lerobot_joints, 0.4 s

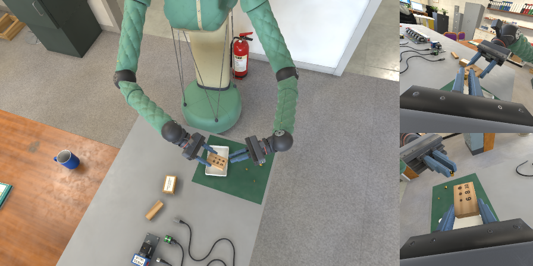R joints 52 9 -55 81 -111 54 -27, 865 255 127, 19 80 -57, 97 -23 0, 50. L joints 23 33 -3 91 -79 66 -61, 862 347 167, 46 -87 -18, -89 -46 0, 11. Torso joints 763. Camera 1277 421 1168, -44 -21 -87, -23 97 -11
{"right_j1.pos": 51.6, "right_j2.pos": 8.6, "right_j3.pos": -55.1, "right_j4.pos": 81.0, "right_j5.pos": -110.9, "right_j6.pos": 54.4, "right_j7.pos": -27.4, "right_grip.pos": 45, "left_j1.pos": 23.0, "left_j2.pos": 32.8, "left_j3.pos": -3.4, "left_j4.pos": 91.0, "left_j5.pos": -79.1, "left_j6.pos": 66.0, "left_j7.pos": -60.6, "left_grip.pos": 10, "t1.pos": 763.0}

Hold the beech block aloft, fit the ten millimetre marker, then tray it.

{"right_j1.pos": 51.7, "right_j2.pos": 8.5, "right_j3.pos": -55.1, "right_j4.pos": 80.9, "right_j5.pos": -111.0, "right_j6.pos": 54.4, "right_j7.pos": -27.4, "right_grip.pos": 36, "left_j1.pos": 20.8, "left_j2.pos": 29.1, "left_j3.pos": -1.6, "left_j4.pos": 92.2, "left_j5.pos": -77.9, "left_j6.pos": 61.8, "left_j7.pos": -63.1, "left_grip.pos": 0, "t1.pos": 763.1}
